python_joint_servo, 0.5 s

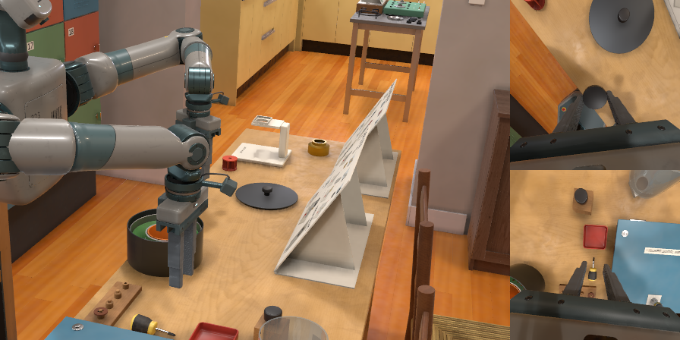R joints 122 52 -121 109 -73 79 -122, 562 -320 151, 0 0 -100, -13 -99 0, 40. L joints 106 65 -102 138 -84 87 -47, 412 303 103, 0 0 -100, 87 -49 0, 57. Torso joints 612. Base. Camera 898 -1445 846, -17 91 -37, 98 21 6
right.servo_j([2.124, 0.905, -2.107, 1.907, -1.283, 1.383, -2.128])
right.gripper.move(0.040)
left.servo_j([1.849, 1.129, -1.781, 2.414, -1.469, 1.511, -0.812])
left.gripper.move(0.057)
torso.move(0.612)
base.move(0.000, 0.000, 0.000)

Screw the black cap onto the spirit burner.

left.servo_j([1.978, 1.215, -1.771, 2.352, -1.350, 1.600, -0.028])
left.gripper.move(0.047)
